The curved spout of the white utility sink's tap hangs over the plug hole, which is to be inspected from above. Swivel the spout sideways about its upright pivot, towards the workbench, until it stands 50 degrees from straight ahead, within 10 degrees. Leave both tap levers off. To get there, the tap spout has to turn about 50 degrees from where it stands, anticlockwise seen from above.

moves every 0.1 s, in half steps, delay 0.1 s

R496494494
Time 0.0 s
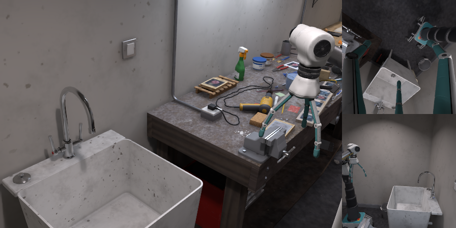C528 R597641480500600500439500421175t500404700i583548700m417548700e672608500

B505500500
B517500500
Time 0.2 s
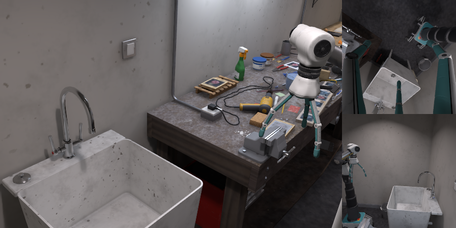C528 R597641480500600500439500421175t500404700i583548700m417548700e672608500

B534500500
B547500500
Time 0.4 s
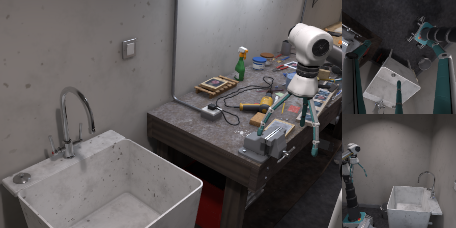C528 R595640481499600501439500421175t500404700i583548700m417548700e671607501

R485498501 B552500500
B550500500
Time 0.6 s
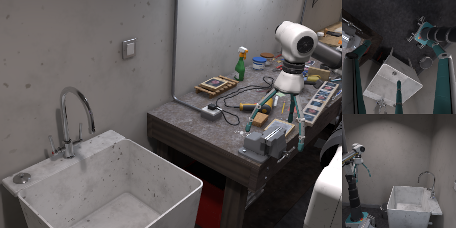C528 R585641489500600500439500421175t500404700i583548700m417548700e663607507

B542500500
B528500500
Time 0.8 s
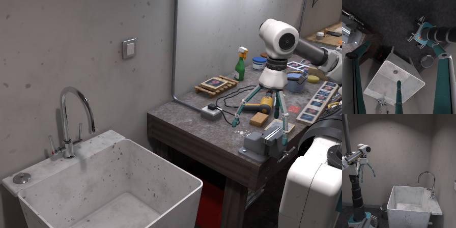C528 R578641494500600500439500421175t500404700i583548700m417548700e654608514

hold
hold
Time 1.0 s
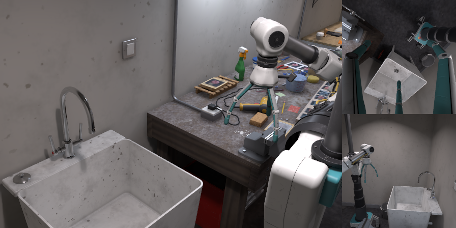C528 R572641499500600500439500421175t500404700i583548700m417548700e649608518

hold
hold
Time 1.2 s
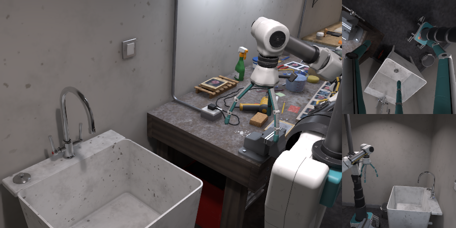C528 R573640498500600500439500421175t500404700i583548700m417548700e649607518

hold
hold
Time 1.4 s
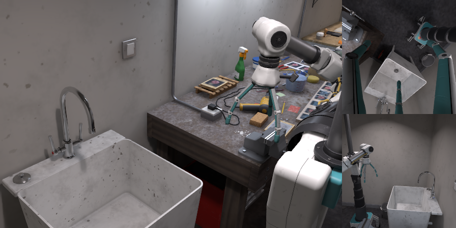C528 R573641498500600500439500421175t500404700i583548700m417548700e649608518

hold
hold
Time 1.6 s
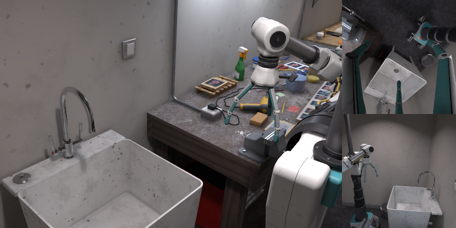C528 R573641498500600500439500421175t500404700i583548700m417548700e649608518

hold
R475494500504500506500t500501500i499500500m501500500
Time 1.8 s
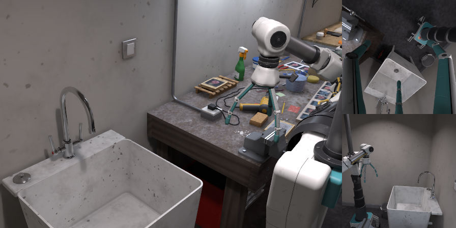C528 R573641498500600500439500421175t500404700i583548700m417548700e649608518

R452494505506500513500t500507500i494497500m506497500e481514513
R417494514511498523500t500512500i490494500m510494500e464518519
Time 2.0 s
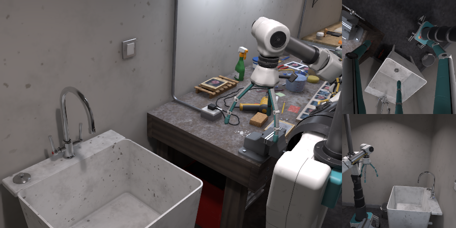C528 R571641498498600501439500421175t500405700i582548700m418548700e648608518

R391496522513498530500t500511500i490494500m510494500e463504517
R376496524516498533500t500511500i491494500m509494500e462502519
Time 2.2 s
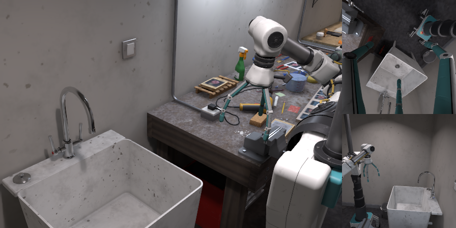C528 R564640500492600504440498420159t500414700i575543700m425543700e643612521

R373496527516498533500t500511500i491494500m509494500e458504518
R371496526516498533500t500511500i491495500m509495500e452514518
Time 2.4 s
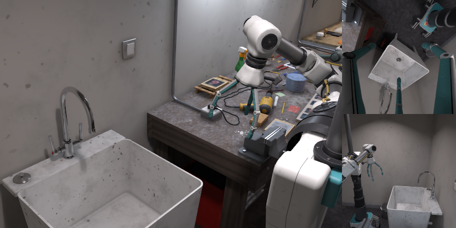C528 R556640502485599507440497420150t500418700i571541700m429541700e638613523

R370498528515498530500t500511500i490495500m510495500e446524517
R370500528513500530500t500511500i490495500m510495500
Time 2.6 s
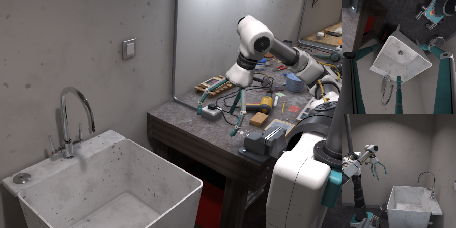C528 R542640506474596513441495419132t500428700i563536700m437536700e632614525

R371500530514500528500t500501500i499499500m501499500
R371500530513500525500t500509500i488493500m512493500
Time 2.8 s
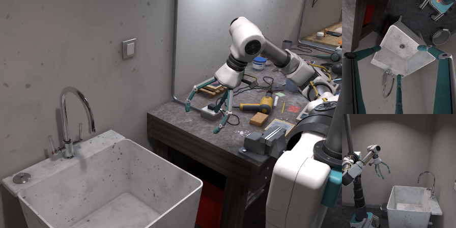C528 R530640509466593516442493419118t500435700i557533700m443533700e625617527

R372500529513498525500t500502500i499499500m501499500
R370502528513498525500t500504500i497498500m503498500
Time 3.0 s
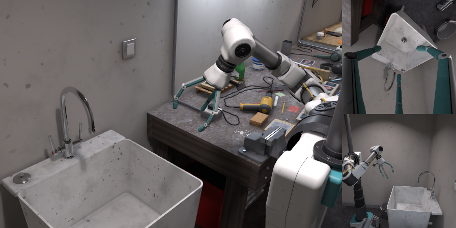C528 R519640512460590519443492419110t500438700i553530700m447530700e619619528

R370502530513500525500
R371504530511500523500
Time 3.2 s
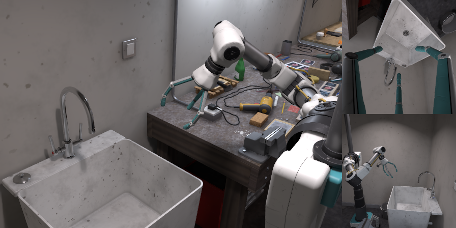C528 R508640515454586522444490418111t500438700i554531700m446531700e612622529

R371504530511500523500
R371506530512498521500
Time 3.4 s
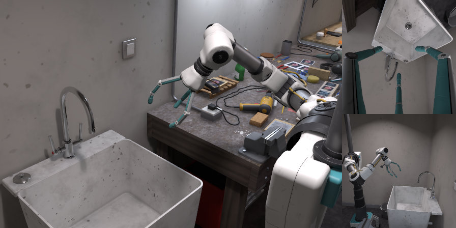C528 R496640518448582524444489418110t500438700i554531700m446531700e606625529

R371506530512498521500
R371508532510500520500
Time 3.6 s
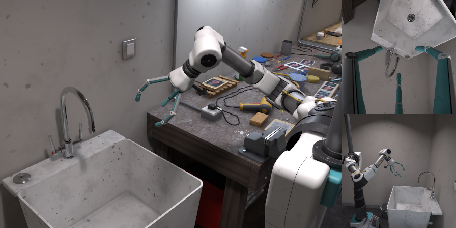C528 R488641521445579526445489417110t500438700i554531700m446531700e600627529

R371510532509500522500
R371512532509500522500e443526487
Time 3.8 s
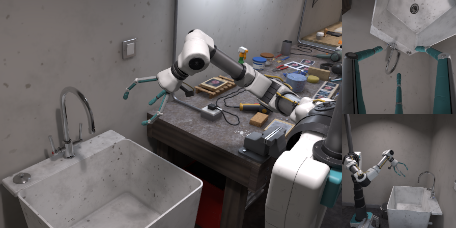C528 R474642524439574528446488417110t500438700i554531700m446531700e593629528

R373514533510498520500
R373516533510498520500
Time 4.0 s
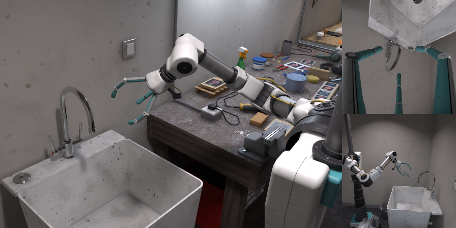C528 R466642527436571529447487416110t500438700i554531700m446531700e587632527

R372520535511500518500
R374528536509500518500
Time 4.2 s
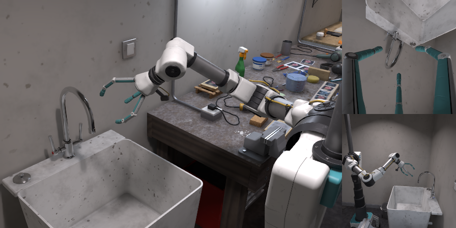C528 R452644531431566531448486415110t500438700i554531700m446531700e582633526

R378530537509500518500
R389536534508500515500
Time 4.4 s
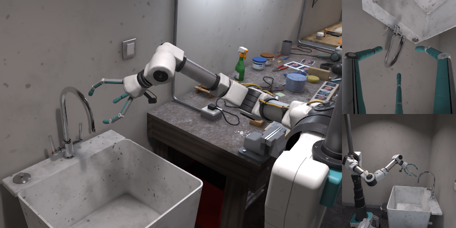C528 R444645534429563533449486415110t500438700i554531700m446531700e575635523

R402538532506500513500
R419538528
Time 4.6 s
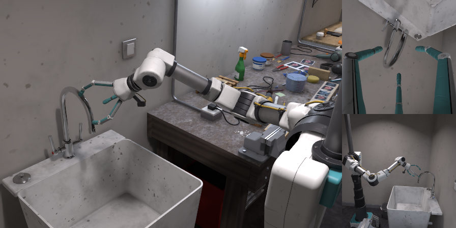C528 R431649538426558534450486415110t500438700i554531700m446531700e570637521

R435534523503500505500
R452528518
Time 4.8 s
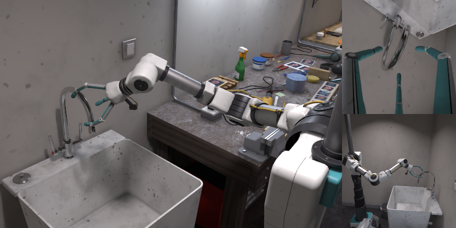C528 R424652540425556534450485415110t500438700i554531700m446531700e565639519

R466520512
R481510506e489498496
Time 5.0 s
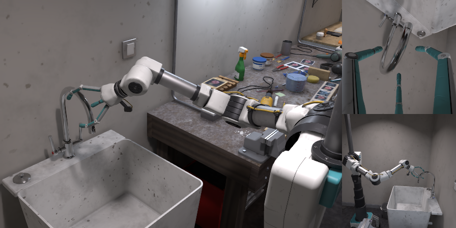C528 R420655542425556535450485415110t500438700i554531700m446531700e562640517

Re496494501
R499498497
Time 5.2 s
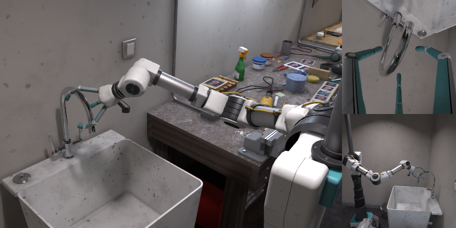C528 R419656543425556535450485415110t500438700i554531700m446531700e560640516

hold
hold
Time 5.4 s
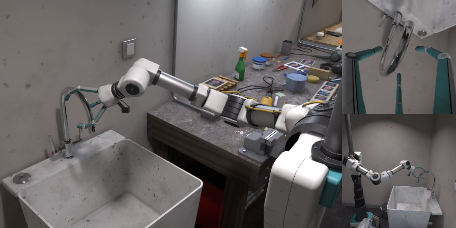C528 R419656543424555535450485415110t500438700i554531700m446531700e560639516

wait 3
R502494494
hold
hold
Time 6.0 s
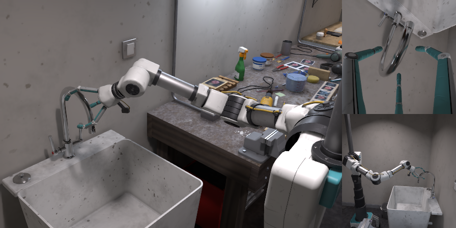C528 R419656543424556535450485415110t500438700i554531700m446531700e560639516

hold
hold
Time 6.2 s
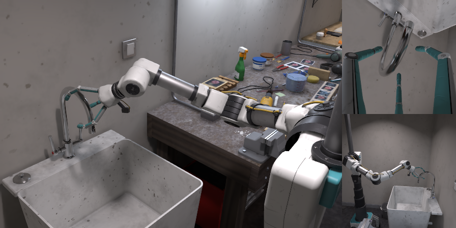C528 R419656543424556535450485415110t500438700i554531700m446531700e560639516

R506496502503498499500t500503500i497499500m503499500
R511496510505494497500t500509500i493496500m507496500
R520496522508490496500t500511500i490495500m510495500
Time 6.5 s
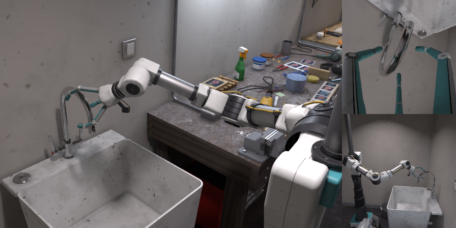C528 R419656543424556535450486414107t500440700i552530700m448530700e560639517

R526498534508488494500t500511500i490494500m510494500
R532498549511484491500t500512500i490494500m510494500
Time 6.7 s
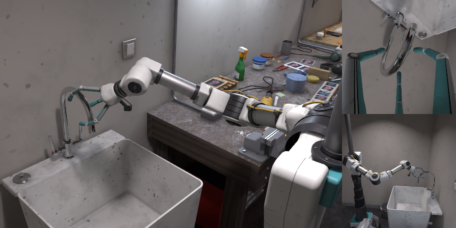C528 R421655545424556534453488413092t500448700i546526700m455526700e562638517

R537498559514482490500t500511500i490494500m510494500
R536496567518480491500t500505499i494495499m506496499
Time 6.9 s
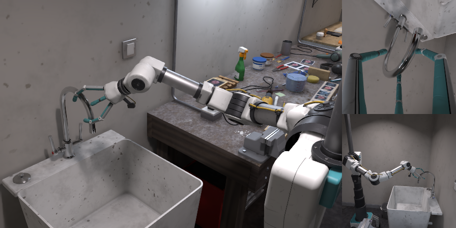C528 R423656549424557532457492410078t500456700i540524700m461523700e564638519

R535498571519478494500t500515497i480488496m519489496
R528498573519478494500t500525494i468481491m531482491
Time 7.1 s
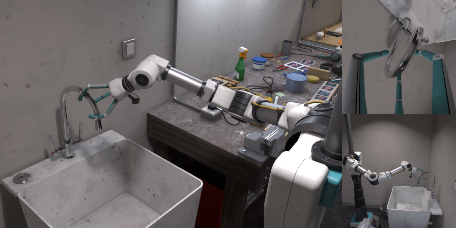C528 R426656555424557530462498408068t500460699i535521699m465520699e567637520

R523498575521478494500t500522495i473484493m526485493
R517496575520480496500t500488503i515507504m486508504
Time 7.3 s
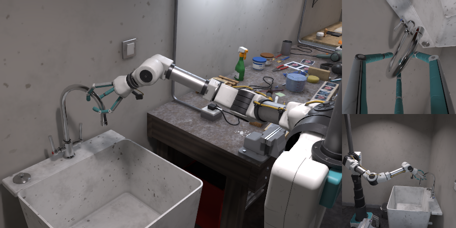C528 R429656561423557528468504405022t500479695i513509694m487508694e569636521

R514496577520480498500i530516507m472516507
R509494568519482500500i528515506m469517506
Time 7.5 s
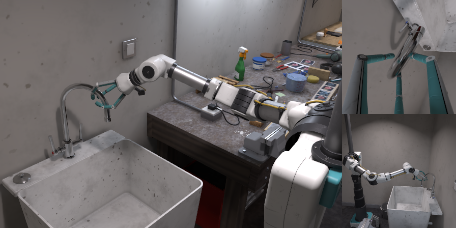C528 R430656568422556527474510404038t500471698i521513698m480512697e570635522

R504496558516484501500i514507501m482510501
R500496544513488500500m497501500
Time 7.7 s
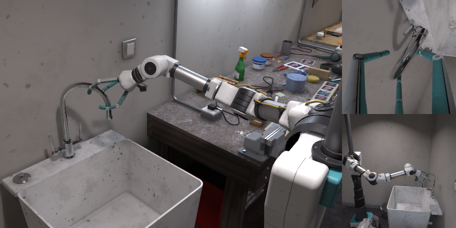C528 R430656574421555525479514403072t500462700i538523700m461523700e569635522

R500498532510490501500i503500500m506496500
R499496516i500498500m509495500
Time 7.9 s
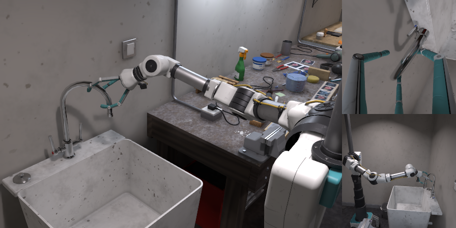C528 R430656578420554524483518403077t500461700i541524700m458524700e568634521

Ri496497500m507495500
Ri493496499m505496499
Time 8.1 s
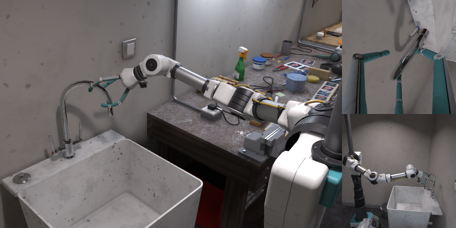C528 R430656580419554524484519403072t500461700i541523700m464522700e567634521

hold
hold
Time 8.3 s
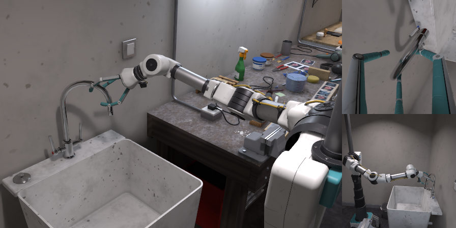C528 R430656580419553524484520403066t500461700i536521700m467520700e567634521

Ri498499500m501498499
R507494492t500494500i504502500m496501500
R514490484t500489500i509505500m489505500
